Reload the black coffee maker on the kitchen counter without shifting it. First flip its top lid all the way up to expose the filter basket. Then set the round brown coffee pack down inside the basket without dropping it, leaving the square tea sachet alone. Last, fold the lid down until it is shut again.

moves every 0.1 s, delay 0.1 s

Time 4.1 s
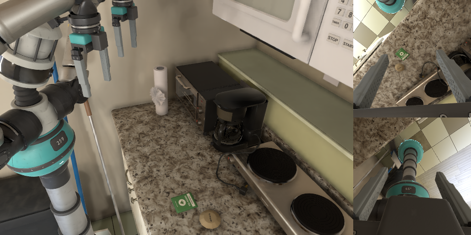C535 R451582399500600500464500407080e398549368 L461580462501600500535500594080e417555500

hold
R500497500 L500497500
R500490500e500491500 L500490500e500491500
R500483500e500482500 L500483500e500482500
R500479500e500478500 L500479500e500478500
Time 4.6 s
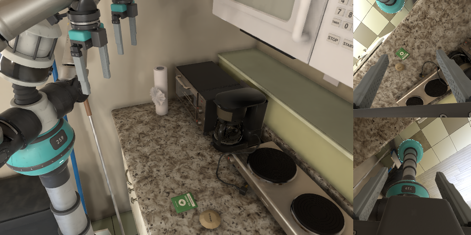C535 R451577399500600500464500407080e398546368 L461576462501600500535500594080e417551499

R500480500e500479499 L500480500e500479501
R500485500e499483499 L500485500e500484501
Re499492499 Le500492501
hold
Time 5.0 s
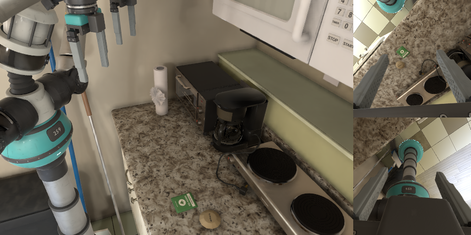C535 R451571399500600500464500407080e398539368 L461570462501600500535500594080e417545500

hold
hold
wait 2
L502501500499499500500
L506503499497497499500
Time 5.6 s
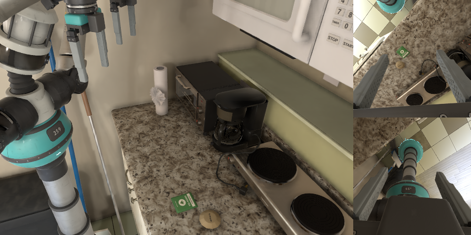C535 R451571399500600500464500407080e398539368 L461570462501600500535500594080e417545500

L510506498496495498500
L514508498494493497500
L518509497492490497500e500504506
L521511497491488496500e499504506
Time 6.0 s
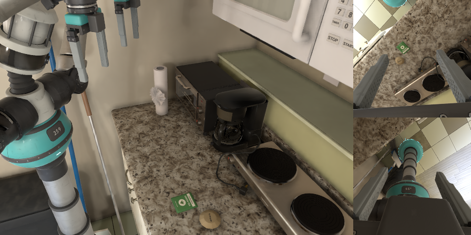C535 R451571399500600500464500407080e398539368 L465572462503600494529505596080e418546502

L525513496489487496500e500506509
L529514497487485496500e502508511
L532515498486483496500e502509512
L534516498485481496500e502510513
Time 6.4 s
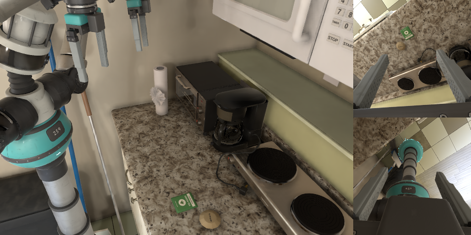C535 R451571399500600500464500407080e398539368 L476578460511597479510520598080e418549505

L537517498483479496500e502511514
L539518500481478496500e502513515
L540519502480477497500e502514516
L541520503479476497500e503515515
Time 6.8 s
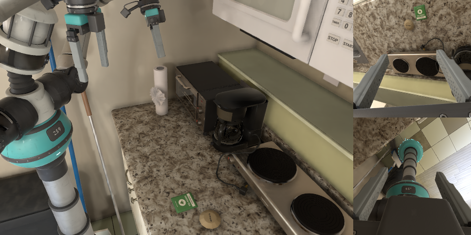C535 R451571399500600500464500407080e398539368 L491585459525589461483544588080e419553511

L541521505478475498500e503516515
L541521507477475499500e503518515
L540522509476474499500
L538523511475474500500
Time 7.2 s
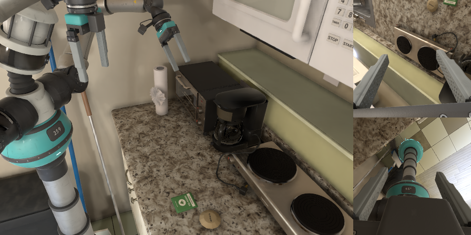C535 R451571399500600500464500407080e398539368 L509594461544572447457569558080e421560517

L535524513474474501500
L531525515474474501500
L528526516474474501500
L524527518474475501500
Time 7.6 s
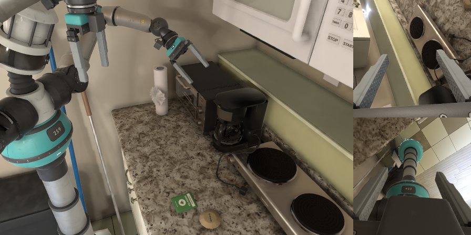C535 R451571399500600500464500407080e398539368 L525605467564552444442581508080e423569523

L520529519474476502500
L516529519474477502500
L511529519475478501500e505523509
L506529518476478501500e505520507
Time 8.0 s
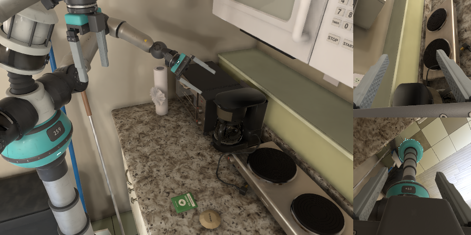C535 R451571399500600500464500407080e398539368 L534619476584532455447569451080e425581529

L502528517476479501500e505518506
L499528518478480501500e505518505
L495527517479482501500e504517504
L493525516481483500500
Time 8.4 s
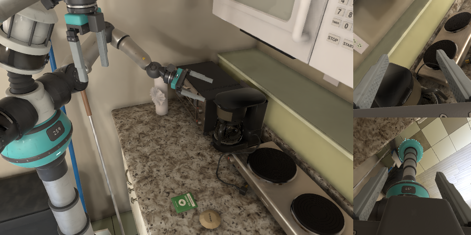C535 R451571399500600500464500407080e398539368 L535631483594520473466545417080e428589531

L491523514483484500500
L489522513484485500500
L488519512485487500500
L488517510487488499500
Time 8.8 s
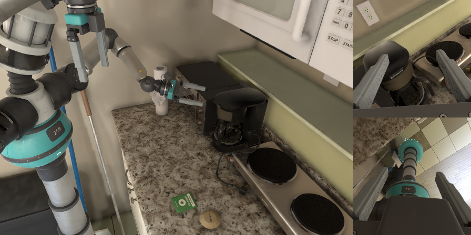C535 R451571399500600500464500407080e398539368 L531640488598516488485524404080e429594532

L489515508490490499500
L490513507491491500500
L491510506493493500500
L492508505494494499500
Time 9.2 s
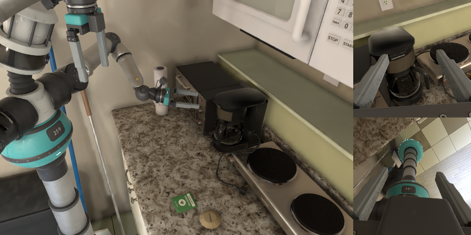C535 R451571399500600500464500407080e398539368 L526647492599514501500507400080e431598532

L494506504496496499500
L496504502498497500500
hold
hold
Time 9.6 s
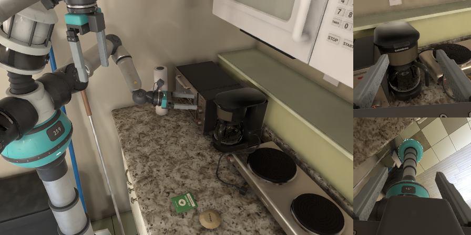C535 R451571399500600500464500407080e398539368 L524650494599514507507500400080e432600532

L501500500500500500460
L505503502500498499460
L511507504500496498460
L521513508501492497460
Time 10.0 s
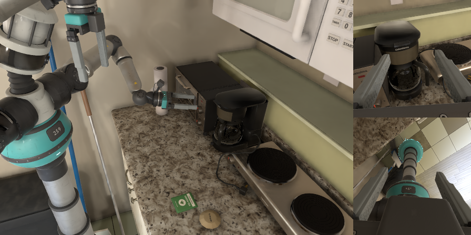C535 R451571399500600500464500407080e398539368 L525651494599513509509500400066e433604531

L530518511501489495460
L533521512501488495460
L532519512501489495460
L527513510501492496466
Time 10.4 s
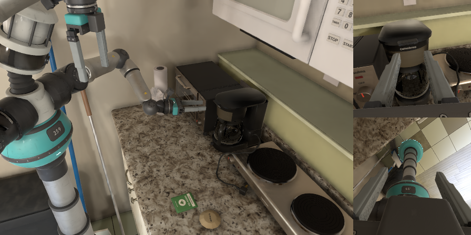C535 R451571399500600500464500407080e398539368 L536657498597507522522500403034e440617528

L521507508500496498500
L517501506500498499500e508504494
L514498505e506500496
L509491503
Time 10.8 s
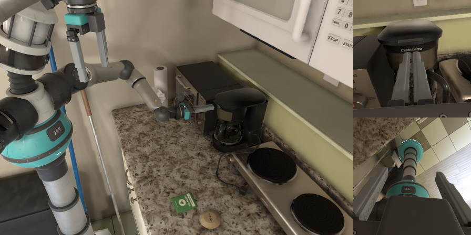C535 R451571399500600500464500407080e398539368 L547661502595503530530500405000e445626522

L504484502
L502473501
L502465501
L505459502
